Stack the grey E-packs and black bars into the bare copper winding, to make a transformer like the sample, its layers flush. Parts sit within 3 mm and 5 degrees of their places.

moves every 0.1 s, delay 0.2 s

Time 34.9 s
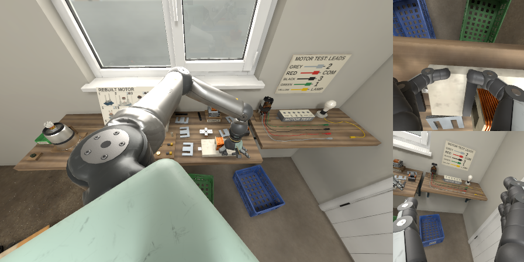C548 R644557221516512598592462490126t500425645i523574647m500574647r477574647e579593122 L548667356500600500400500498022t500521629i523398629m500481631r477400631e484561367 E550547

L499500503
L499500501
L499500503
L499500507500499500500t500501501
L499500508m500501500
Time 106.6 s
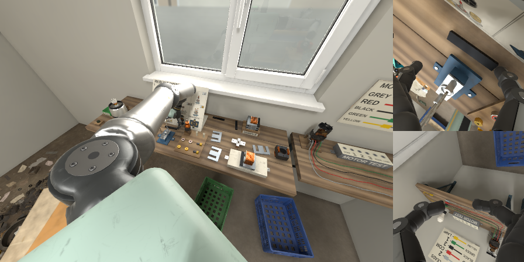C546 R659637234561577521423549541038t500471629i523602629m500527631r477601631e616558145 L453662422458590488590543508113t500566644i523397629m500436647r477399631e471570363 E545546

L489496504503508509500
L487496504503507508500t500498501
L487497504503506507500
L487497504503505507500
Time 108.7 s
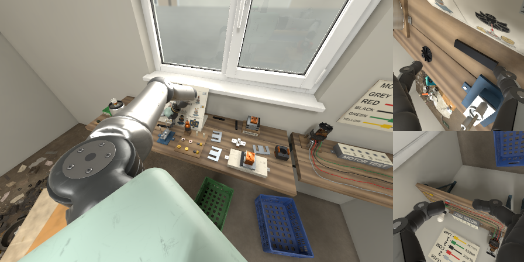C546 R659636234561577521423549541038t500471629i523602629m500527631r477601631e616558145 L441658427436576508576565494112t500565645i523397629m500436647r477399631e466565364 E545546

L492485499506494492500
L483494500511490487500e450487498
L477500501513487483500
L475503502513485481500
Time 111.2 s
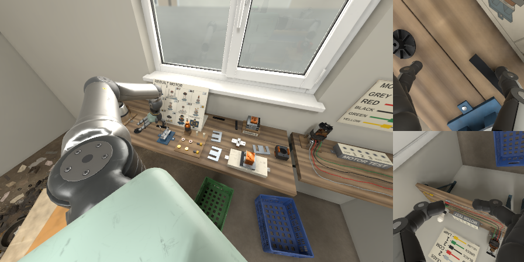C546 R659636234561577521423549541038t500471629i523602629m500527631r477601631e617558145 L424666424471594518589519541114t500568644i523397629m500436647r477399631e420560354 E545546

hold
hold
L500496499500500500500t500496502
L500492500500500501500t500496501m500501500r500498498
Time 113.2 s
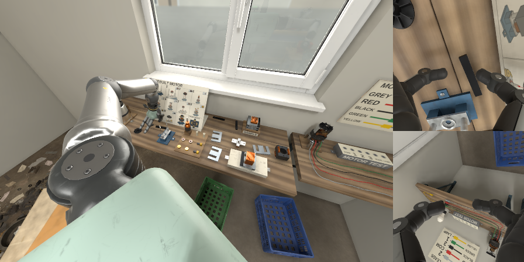C546 R659636234561577521423549541038t500471629i523602629m500527631r477601631e617558145 L427662426485599509564503577039t500533631i523397629m500477631r477400631e421560354 E545546

L502501501499488496500t500494501
L502500501499488496500t500496501
L502501501499488495500t500495499i500501501m500504498r500499499
L503501501499489495500t500499500i500500499m500501500r500498498
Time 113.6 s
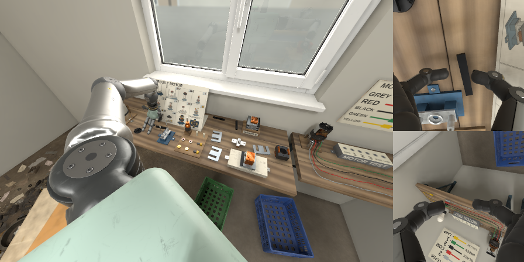C546 R659636234561577521423549541038t500471629i523602629m500527631r477601631e617558145 L429663427491599505550500587030t500526629i523397629m500479631r477400631e424561356 E545546

L502501500499489496500
L502500500499490497500t500498499i500501501m500504498r500498498
L502501500499492497500t500498500i500496497m500499500r500496496
L501502500499493498500i500496496r500496496
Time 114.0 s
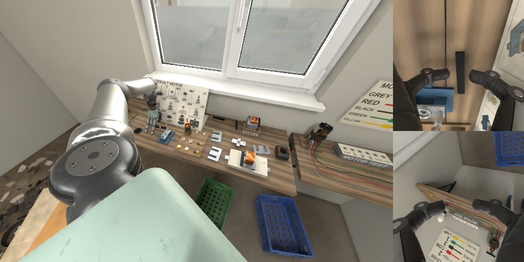C546 R659636234561577521423549541038t500471629i523602629m500527631r477601631e617558145 L430664427497600502534499594027t500524629i523400632m500480630r477401632e427563357 E545546

L500503500499495498500i500497497
L501505499
L500507499500499500500i500497497
L500506499
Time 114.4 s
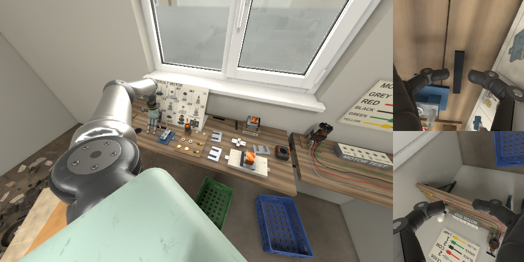C546 R659636234561577521423549541038t500471629i523602629m500527631r477601631e617558145 L431666428500600500525500597025t500523629i523400631m500480630r477401632e430565358 E545546

L500503498
hold
hold
hold
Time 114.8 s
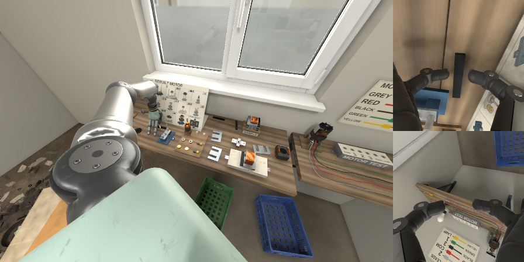C546 R659636234561577521423549541038t500471629i523602629m500527631r477601631e617558145 L431668428500600500525500597025t500522629i523400631m500480630r477401632e432566358 E545546

L500499499
hold
L500501499
L499504499501500500500
L499508499
L499511499501500499500
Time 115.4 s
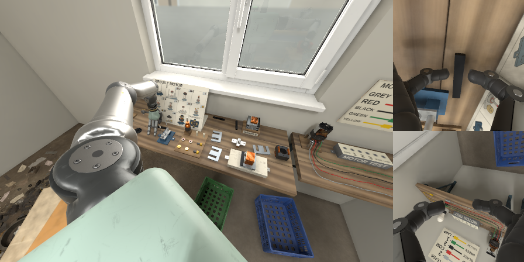C546 R659636234561577521423549541038t500471629i523602629m500527631r477601631e617558145 L431669428500600500525500597025t500522629i523400631m500480630r477401632e432567359 E545546

L500510499
L499505499
L500503499t500496500i500498498m500503500r500498498
Lt500495500m500504500
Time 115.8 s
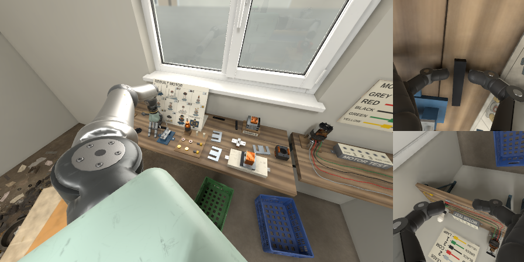C546 R659636234561577521423549541038t500471629i523602629m500527631r477601631e617558145 L431673428501600501525499597025t500522629i523399631m500480630r477400631e433569358 E545546

Lm500504501r500498498
L500503499m500504501
Lt500497501m500504501
Lm500504501
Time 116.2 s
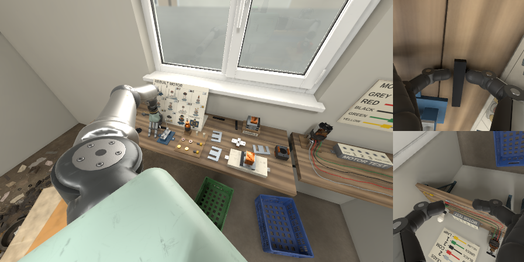C546 R659636234561577521423549541038t500471629i523602629m500527631r477601631e617558145 L431673428501600501525499597019t500519628i523399631m500483630r477400631e434570359 E545546

Lt500497500m500505500
Lt500499499m500503498
Lt500494496i500501501m500512493r500501500
Lt500488492i500504503m500519487r500503503
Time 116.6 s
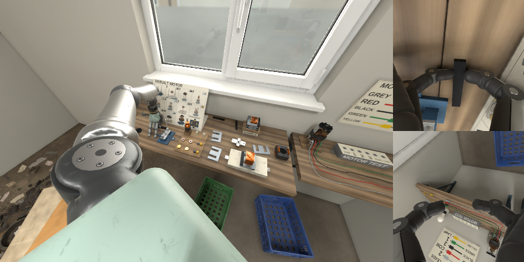C546 R659636234561577521423549541038t500471629i523602629m500527631r477601631e617558146 L431673428501600501525499597013t500517629i523399631m500486630r477400631e434570359 E545546

Lt500487492i500507506m500521486r500507505
L500495500501500500500t500486492m500522486r500508507
L500487500502500500500i500506505r500507506
L499480500i500508506r500506505
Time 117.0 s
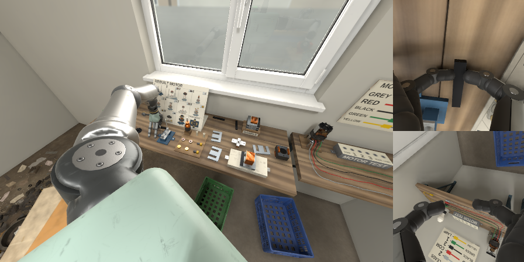C546 R659636234561577521423549541038t500471629i523602629m500527631r477601631e617558145 L431673428500600500525500597011t500516628i523400632m500487629r477401632e434570359 E545546

L499475499i500506505r500507505
L500473499r500505503
L500473499
L502473499i500502501r500501501
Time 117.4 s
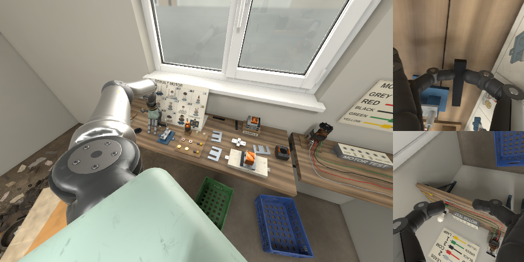C546 R659636234561577521423549541038t500471629i523602629m500527631r477601631e617558145 L431665428500600501525498597010t500516628i523410639m500488630r477410639e430565358 E545546

L504473499501500500500i500503502r500504502
L509467499502500500500
L515458498503500500500i500503502r500502501
L518456498503500500500i500501500r500503502
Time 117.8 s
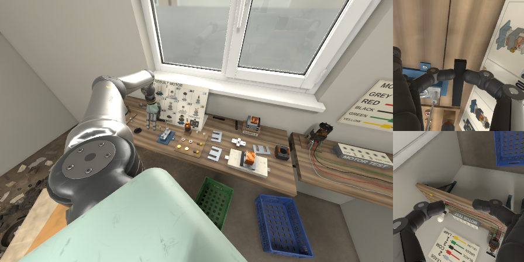C546 R659636234561577521423549541038t500471629i523602629m500527631r477601631e617558145 L432653428500600503525497597010t500516628i523413641m500488630r477414641e425560356 E545546

L515464498503500501500
L512472499502500501500i500501500r500503501
Re501500502 L513473499502500500500i500503502r500501500e501488500
L517472498503500500500i500505502e501483499
